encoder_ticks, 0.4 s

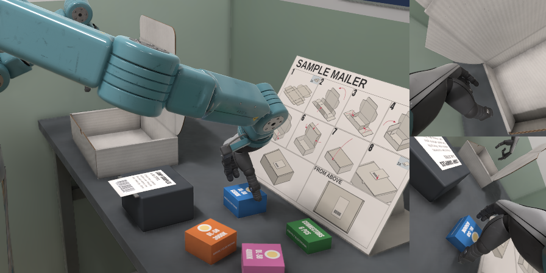R joints 67 60 -80 72 119 -50 -90, 528 -368 57, 20 -5 -98, 22 98 -1, 90, tips 15 -7 124, 21 97 125, 4 100 125. L joints 39 14 -19 104 12 -110 23, 509 214 132, -27 4 -96, -96 -9 27, 41, tips 15 -8 125, 15 -85 125, 6 -44 74. Torso joints 291. Base. Camera -133 -1095 533, 57 74 -36, 79 -61 0
2812,2732,1140,2862,3406,1480,1023,90,15,-7,124,21,97,125,4,100,125,2488,2211,1837,3234,2188,797,2314,41,15,-8,125,15,-85,125,6,-44,74,291,0,0,2048

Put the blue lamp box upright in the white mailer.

2763,2700,1157,2809,3422,1502,965,72,15,4,124,21,88,125,4,91,125,2488,2211,1837,3234,2188,797,2314,41,15,-8,125,15,-85,125,6,-44,75,291,0,0,2048
